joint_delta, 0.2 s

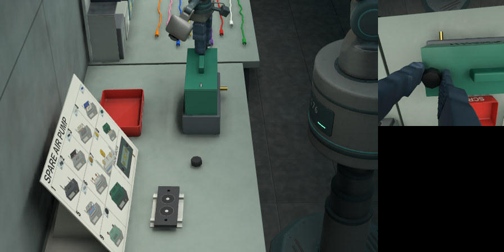R joints 29 26 114 0 40 10, 456 -240 178, 0 0 -100, 63 78 0, 29. Torso joints 264. Camera 965 1348 1146, -22 -77 -60, -95 30 -2

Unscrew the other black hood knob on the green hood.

R499494510494501206472
